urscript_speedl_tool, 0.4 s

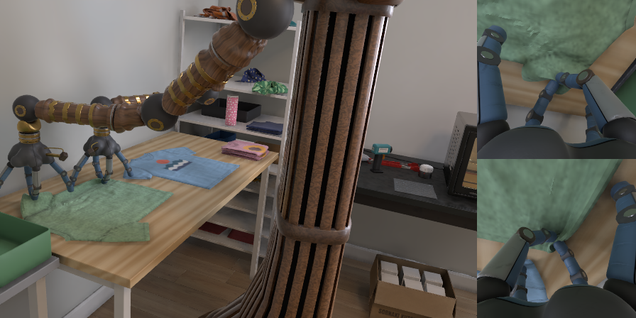R -470 630 1497, 0 100 0, -69 0 73, 0, tips 0 -13 177, 121 0 174, 0 6 172, -120 0 175. L -611 594 1238, 0 100 0, 61 0 -79, 0, tips 0 11 177, 115 0 177, 0 -7 174, -116 0 177. Base. Camera 1427, 3 32 95, 100 -9 0

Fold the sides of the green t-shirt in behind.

speedl(in_tool([0.002, -0.007, 0.000, 0.00, 0.00, 0.00]), a=5) # right
rq_move(255) # right
set_thumb([0.000, 0.012, -0.006]) # right
set_index([-0.006, 0.000, 0.003]) # right
set_middle([0.000, -0.013, -0.009]) # right
set_ring([0.006, 0.000, 0.001]) # right
speedl(in_tool([0.000, 0.000, 0.000, 0.00, 0.00, 0.00]), a=5) # left
rq_move(255) # left
set_thumb([0.000, 0.000, 0.000]) # left
set_index([0.000, 0.000, 0.000]) # left
set_middle([0.000, 0.000, 0.000]) # left
set_ring([0.000, 0.000, 0.000]) # left
set_base([0.000, 0.000, 0.000])
